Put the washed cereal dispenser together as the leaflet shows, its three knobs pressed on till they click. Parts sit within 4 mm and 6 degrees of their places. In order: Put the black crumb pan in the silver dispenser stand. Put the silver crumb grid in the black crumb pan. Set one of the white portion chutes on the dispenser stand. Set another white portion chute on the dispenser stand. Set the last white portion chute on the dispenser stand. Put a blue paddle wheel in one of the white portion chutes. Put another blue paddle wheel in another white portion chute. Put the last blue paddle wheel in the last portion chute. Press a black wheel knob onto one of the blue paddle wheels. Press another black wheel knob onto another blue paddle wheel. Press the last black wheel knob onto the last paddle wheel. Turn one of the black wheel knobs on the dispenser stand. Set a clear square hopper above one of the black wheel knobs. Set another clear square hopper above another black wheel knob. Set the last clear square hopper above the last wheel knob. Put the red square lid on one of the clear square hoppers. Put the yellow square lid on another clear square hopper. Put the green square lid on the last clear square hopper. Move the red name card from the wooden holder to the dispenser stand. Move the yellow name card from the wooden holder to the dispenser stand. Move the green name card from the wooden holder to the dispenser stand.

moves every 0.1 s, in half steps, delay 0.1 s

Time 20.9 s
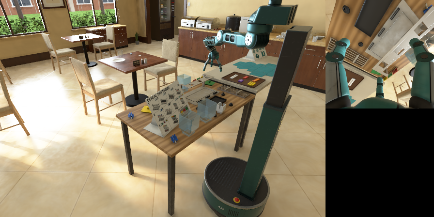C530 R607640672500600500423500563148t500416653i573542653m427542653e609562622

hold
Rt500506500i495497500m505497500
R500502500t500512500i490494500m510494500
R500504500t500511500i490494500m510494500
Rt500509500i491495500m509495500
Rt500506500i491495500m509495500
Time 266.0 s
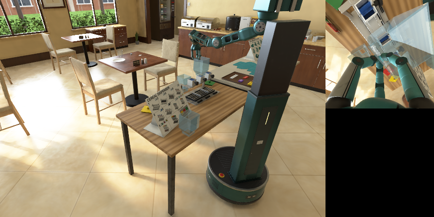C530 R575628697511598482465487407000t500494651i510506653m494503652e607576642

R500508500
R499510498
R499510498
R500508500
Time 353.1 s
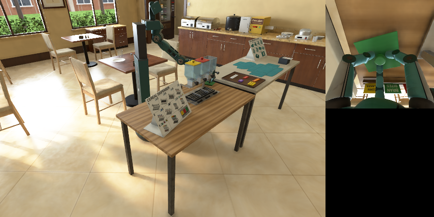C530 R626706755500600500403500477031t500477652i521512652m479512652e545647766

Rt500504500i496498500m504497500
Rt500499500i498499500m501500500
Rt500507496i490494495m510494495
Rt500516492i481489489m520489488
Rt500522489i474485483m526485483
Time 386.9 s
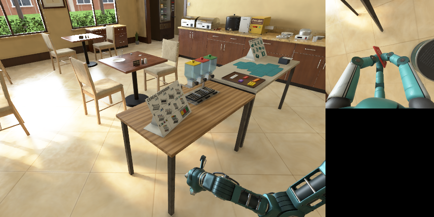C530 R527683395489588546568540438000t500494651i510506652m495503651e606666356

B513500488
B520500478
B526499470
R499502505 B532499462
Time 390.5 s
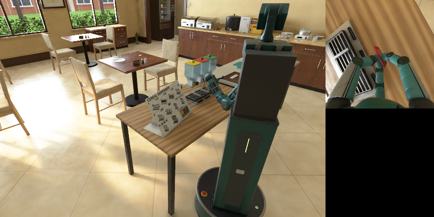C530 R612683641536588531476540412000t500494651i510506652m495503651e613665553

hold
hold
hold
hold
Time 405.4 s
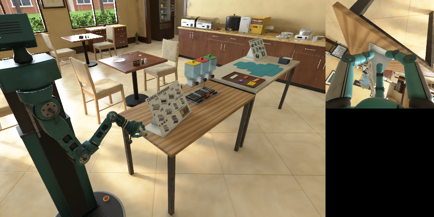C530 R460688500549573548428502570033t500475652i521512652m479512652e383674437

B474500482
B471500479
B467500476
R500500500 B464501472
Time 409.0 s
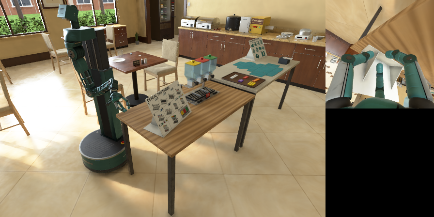C530 R420688578559573466548502588033t500475652i521512652m479512652e338674634

B436503453
B438503455
B440503456
B442503458
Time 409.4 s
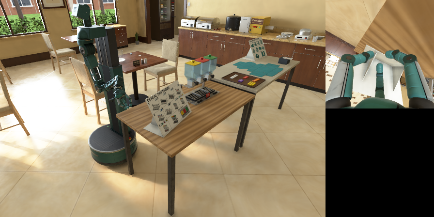C530 R423688588553573457561503579033t500475652i521512652m479512652e351674657

B444502461
B446502463
B449502464
B452502466
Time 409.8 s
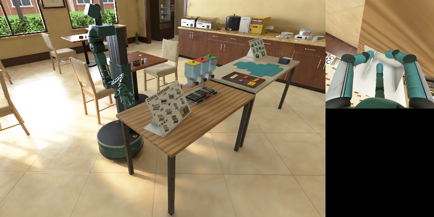C530 R427688598547573450571503571033t500475652i521512652m479512652e365674675

B455501469
B458501471
B461501472
B464501474
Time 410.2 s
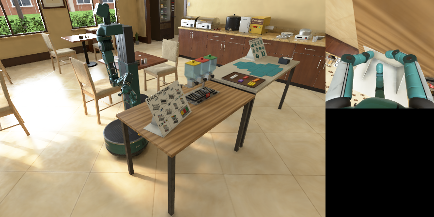C530 R431688604541573446578503563033t500475652i521512652m479512652e378674688

B467501477
B470501480
B474500483
R502500499 B477500485
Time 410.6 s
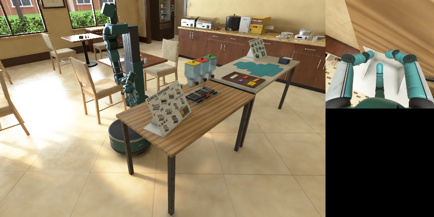C530 R434688609537573443582503557033t500475652i521512652m479512652e388674697

B480500486
B484500488
B488500491
B491500492
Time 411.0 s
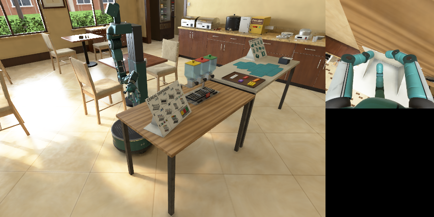C530 R437688612535573441584503554033t500475652i521512652m479512652e395674702

B495500494
B497500497
B494500504
B486500514
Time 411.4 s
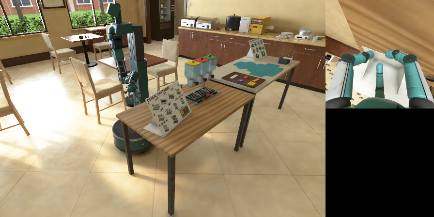C530 R438688612535573441585502553033t500475652i521512652m479512652e397674703

B476499526
B466499538
B458498547
R505500504 B451497555
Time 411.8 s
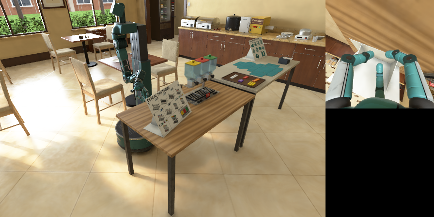C530 R457688622539573444580502560033t500475652i521512652m479512652e407674708

B444496561
B439496565
R502498503 B436495568
B434495570
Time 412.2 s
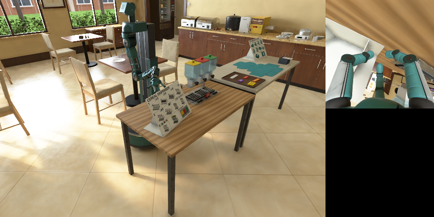C530 R498688648549573453568502574033t500475652i521512652m479512652e431674722

B432495570
B433495569
B436495567
B439496562
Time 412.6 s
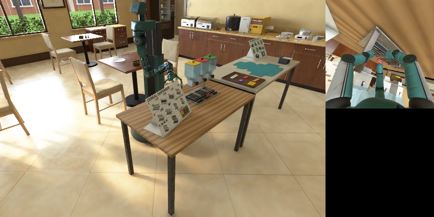C530 R538688688558573464550503587033t500475652i521512652m479512652e456674745

B444496556
B450497551
B458497542
R498500497 B466498534
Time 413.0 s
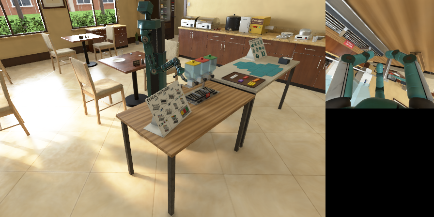C530 R562688726563573475534503594033t500475652i521512652m479512652e472674769

B475499524
R497500495 B484499514
R497500495
hold
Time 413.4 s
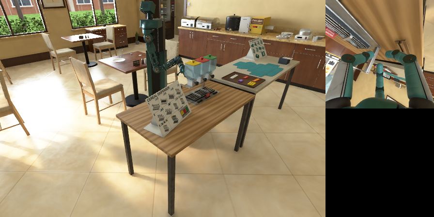C530 R570688741565573479528503596033t500475652i521512652m479512652e478674781

hold
hold
hold
hold
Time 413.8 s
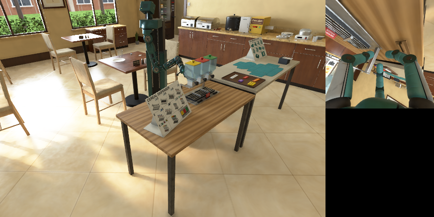C530 R569688740565573479528502596033t500475652i521512652m479512652e478674781

hold
R499500498
hold
hold
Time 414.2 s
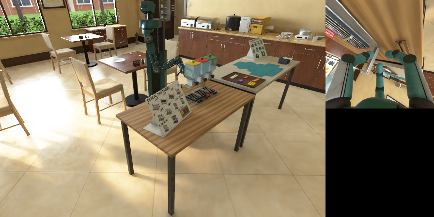C530 R569688740565573479528502596033t500475652i521512652m479512652e478674781

R507500508501498502500
R518500517501496506500
R533500532502490511500
R546502545504486514500
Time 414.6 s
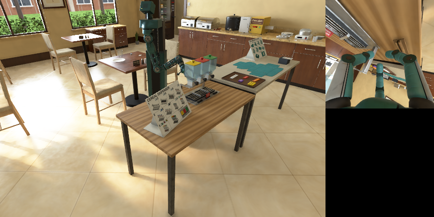C530 R572688743563575481525503597033t500475652i521512652m479512652e480674781

R552502551505486516500
R549500550505486516500
R536500537503490512500
R521500523502494508500
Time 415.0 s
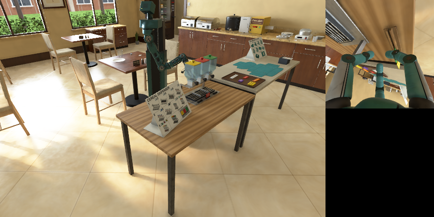C530 R583688754556582490515502599033t500475652i521512652m479512652e492670781

R509498511502496503500
hold
hold
hold
B502500502
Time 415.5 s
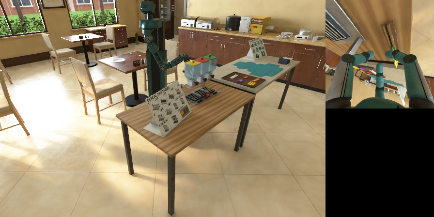C530 R585688756554584492512501599033t500475652i521512652m479512652e496668782

B509500509
B518500521
R498500497 B528501535
B537502548
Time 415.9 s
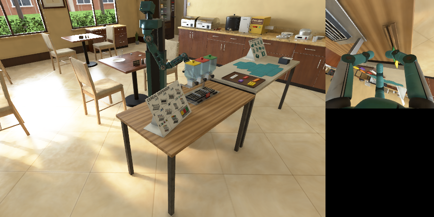C530 R584688754554584493511502599033t500475652i521512652m479512652e495668779

B544503556
R502500499 B551504563
B557505568
R500502500 B562506572
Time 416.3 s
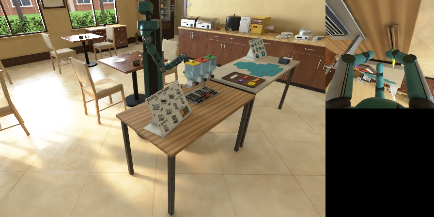C530 R585688754554584501497502600033t500475652i521512652m479512652e493668765

B565506573
B568506573
R502500499 B568506573
B567506572
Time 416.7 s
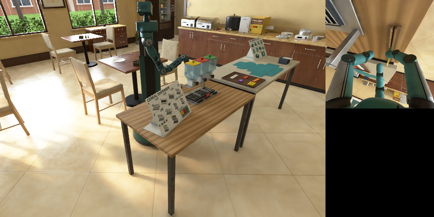C530 R586688753553584513475502597033t500475652i521512652m479512652e494668744

B565506568
B562506563
B556505557
B550504549
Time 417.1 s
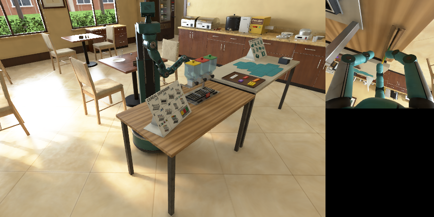C530 R587688753549584524454501589033t500475652i521512652m479512652e500668724

B543503541
B535503534
R501500502 B527502525
B517502514
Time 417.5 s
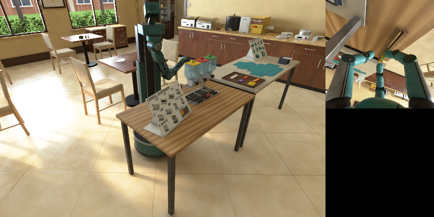C530 R588688751545584531442501581033t500475652i521512652m479512652e506668711

R500500500 B507502505
hold
hold
hold
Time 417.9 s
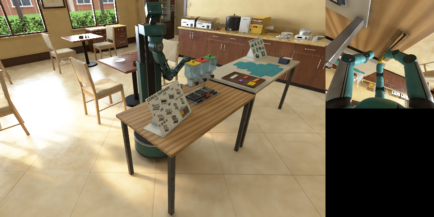C530 R589688750544584532440501580033t500475652i521512652m479512652e508668707

hold
hold
hold
hold
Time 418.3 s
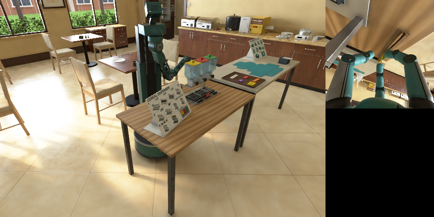C530 R589688750544584532440501580033t500475652i521512652m479512652e508668707

hold
hold
R511498514498498501500 B500500500
R523498535
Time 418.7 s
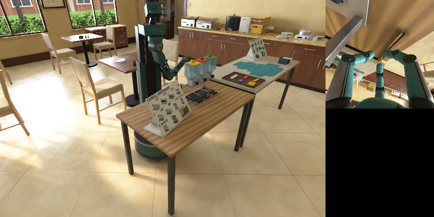C530 R589688751544584532439501580033t500475652i521512652m479512652e508668707

R542502566498496504500
R556504590497492507500
R564500602495492508500
R559498598497492507500
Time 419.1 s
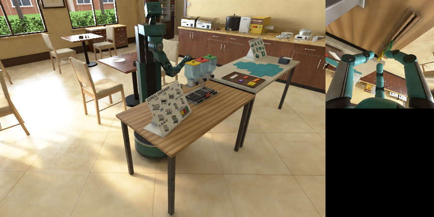C530 R598689764540586532437501577033t500475652i521512652m479512652e517660717

R544504576499492505500
R527516549499494503500
R513526522
R503530505
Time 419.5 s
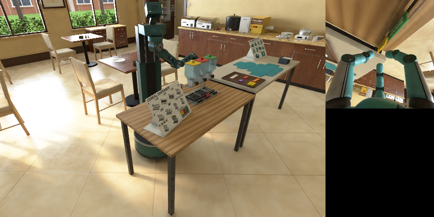C530 R608691781535588532433500574033t500475652i521512652m479512652e528644730

R500522500500500500500
R500510500
hold
hold
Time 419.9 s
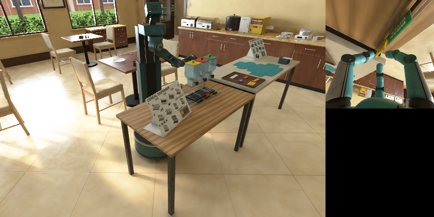C530 R608695781534588532432500574033t500475652i521512652m479512652e529643730

R499508498t500503500i498499500m502499500
R499516498502502499500t500505500i496498500m504498500
R499524498t500505500i496498500
R500528500t500505500i496497500m504498500
